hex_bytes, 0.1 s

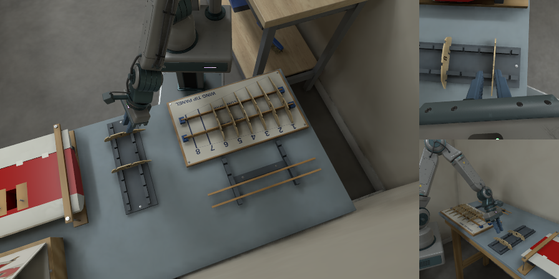R -276 770 358, -46 86 -23, -46 -1 89, 20. Base. Camera 853, -1 93 37, 100 1 0

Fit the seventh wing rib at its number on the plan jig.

83B8228787B17EF860D0B800800800
